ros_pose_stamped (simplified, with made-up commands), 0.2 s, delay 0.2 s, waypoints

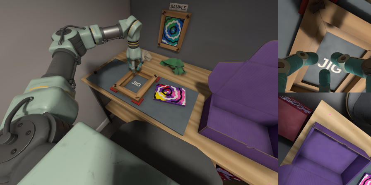R 319 -403 293, 0 0 -100, 0 100 0, 142, tips 0 -82 147, 71 41 147, -71 41 147. L 547 316 85, -3 -3 -100, 78 -63 0, 22, tips 0 19 146, 17 -10 146, -16 -9 146. Base. Head 29 50. Camera 92 36 492, 56 31 -77, 48 -88 0
right_pose: {position: {x: 0.3186, y: -0.4025, z: 0.2929}, orientation: {x: -0.001, y: -1.000, z: -0.001, w: 0.000}}
right_gripper: {position: 0.1421}
right_thumb: {thumb_x: 0.0000, thumb_y: -0.0818, thumb_z: 0.1467}
right_index: {index_x: 0.0707, index_y: 0.0408, index_z: 0.1467}
right_middle: {middle_x: -0.0707, middle_y: 0.0408, middle_z: 0.1467}
left_pose: {position: {x: 0.5471, y: 0.3163, z: 0.0849}, orientation: {x: 0.903, y: 0.430, z: -0.019, w: 0.008}}
left_gripper: {position: 0.0222}
left_thumb: {thumb_x: 0.0000, thumb_y: 0.0191, thumb_z: 0.1462}
left_index: {index_x: 0.0165, index_y: -0.0098, index_z: 0.1464}
left_middle: {middle_x: -0.0165, middle_y: -0.0094, middle_z: 0.1465}
base: {forward: 0.0000, left: 0.0000, turn_left: 0.000}
head: {pan: 0.498, tilt: 0.878}

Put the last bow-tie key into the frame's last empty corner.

right_pose: {position: {x: 0.3188, y: -0.4027, z: 0.2928}, orientation: {x: -0.001, y: -1.000, z: -0.001, w: 0.000}}
left_pose: {position: {x: 0.5121, y: 0.4225, z: 0.0849}, orientation: {x: 0.956, y: 0.294, z: -0.013, w: 0.005}}
left_gripper: {position: 0.0223}
left_thumb: {thumb_x: 0.0000, thumb_y: 0.0187, thumb_z: 0.1461}
left_index: {index_x: 0.0162, index_y: -0.0091, index_z: 0.1469}
left_middle: {middle_x: -0.0162, middle_y: -0.0093, middle_z: 0.1464}
base: {forward: -0.0001, left: 0.0003, turn_left: 0.000}
head: {pan: 0.497, tilt: 0.877}
